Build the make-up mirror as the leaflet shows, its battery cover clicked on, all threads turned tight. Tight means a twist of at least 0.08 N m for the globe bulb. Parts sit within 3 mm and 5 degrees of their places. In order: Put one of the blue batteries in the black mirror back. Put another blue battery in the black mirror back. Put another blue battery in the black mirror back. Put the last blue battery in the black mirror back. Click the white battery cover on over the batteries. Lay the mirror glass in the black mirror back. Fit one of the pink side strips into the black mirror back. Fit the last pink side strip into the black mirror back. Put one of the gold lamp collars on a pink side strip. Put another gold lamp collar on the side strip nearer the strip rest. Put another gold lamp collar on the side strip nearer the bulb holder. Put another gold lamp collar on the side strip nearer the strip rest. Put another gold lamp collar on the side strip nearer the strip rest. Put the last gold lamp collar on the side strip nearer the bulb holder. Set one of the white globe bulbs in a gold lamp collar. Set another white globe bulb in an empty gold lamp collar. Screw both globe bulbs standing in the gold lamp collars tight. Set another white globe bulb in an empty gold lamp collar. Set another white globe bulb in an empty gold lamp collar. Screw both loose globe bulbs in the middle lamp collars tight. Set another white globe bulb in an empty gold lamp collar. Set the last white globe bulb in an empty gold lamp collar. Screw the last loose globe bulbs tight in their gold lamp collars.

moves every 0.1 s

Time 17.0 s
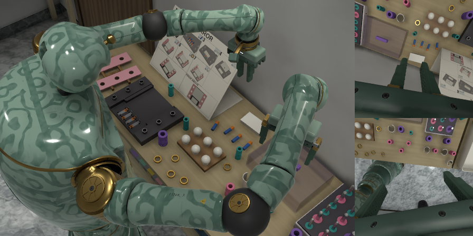C552 R566728402500600500585500447110e530686341 L553754488508599491431512571026e481719512

R500523500e502522499 L500523499e502524503
R500522500e502520499 L500521500e502522504
R499521500e502520499 L499521500e501522504
R499517499e502518499 L499518500e502519504
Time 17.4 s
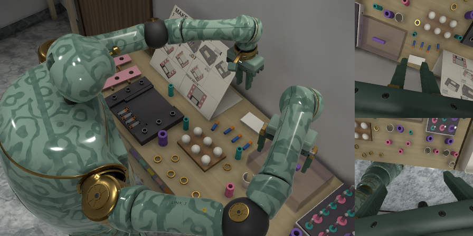C552 R566737402500600500585500447110e531694340 L553763488508599491431512571026e482728513

R499517499e502518499 L499518500e502519504
R499518500e502518499 L499517500e502518505
R499516500e501516500 L499515500e502517505
R499510500e501513500 L499510500e502513505
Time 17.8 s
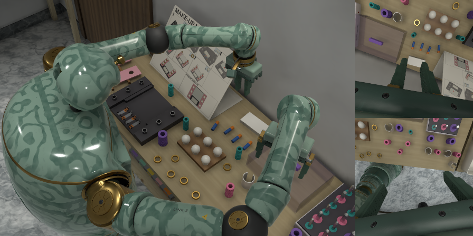C552 R566744402500600500585500447110e531701340 L553770488508599491431512571026e482736515

R499505500 L499505500e501507503
hold
hold
R499500499
